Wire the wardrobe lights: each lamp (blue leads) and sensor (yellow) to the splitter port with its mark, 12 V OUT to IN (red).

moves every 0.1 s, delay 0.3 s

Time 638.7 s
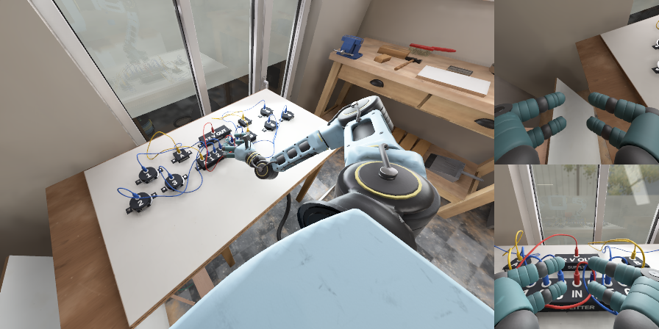C552 R484624376436505576577500564026t519479609i519521609m481522609r481479609e575569333 L362606245449562560585523548026t519521609i519479609m481479609r481521609e427601152 E460552

R515487483
R518471478
R518456479500500500500
R515444487500500500500
R513439498
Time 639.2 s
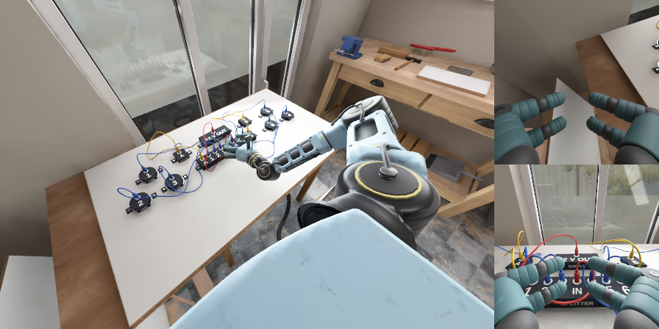C552 R488622372436506577577500564026t519479609i519521609m481521609r481479609e581566330 L362606245449562560585523548026t519521609i519479609m481479609r481521609e428601152 E460552

R515440512500500500500
R520444523
R525446528
R527448527
R524456520500500500500
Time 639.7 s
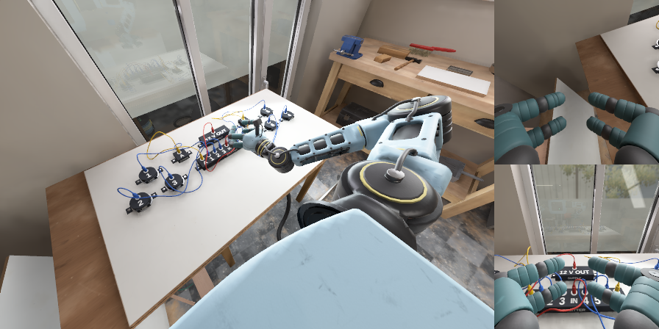C552 R494600370436507577577500564026t519479609i519521609m481521609r481479609e595560319 L362606245449562560585523548026t519521609i519479609m481479609r481521609e427601152 E460552

R518467512
R510481505
R504491501
hold
hold
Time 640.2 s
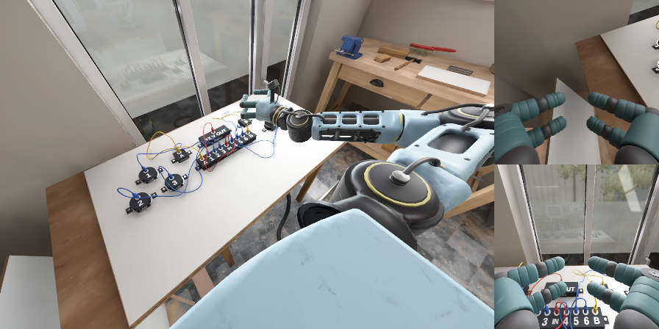C552 R504580381436508577577500564026t519479609i519521609m481521609r481479609e605555306 L362606245449562560585523548026t519521609i519479609m481479609r481521609e427601152 E460552

hold
hold
hold
hold
hold
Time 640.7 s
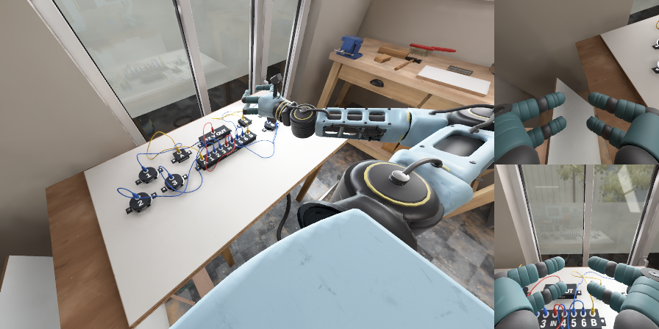C552 R505577381436507577577500564026t519479609i519521609m481521609r481479609e606555305 L362606245449562560585523548026t519521609i519479609m481479609r481521609e427601152 E460552

hold
hold
hold
hold
hold
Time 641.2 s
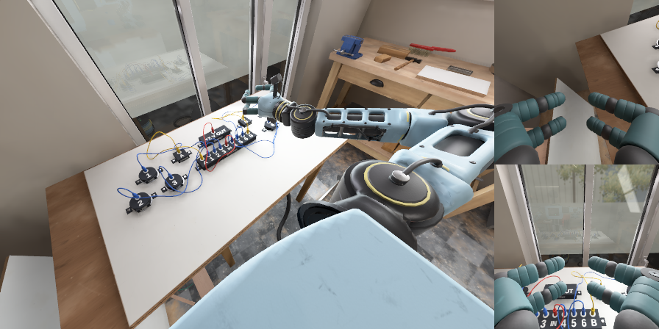C552 R505577381436507577577500564026t519479609i519521609m481521609r481479609e606555305 L362606245449562560585523548026t519521609i519479609m481479609r481521609e427601152 E460552

done
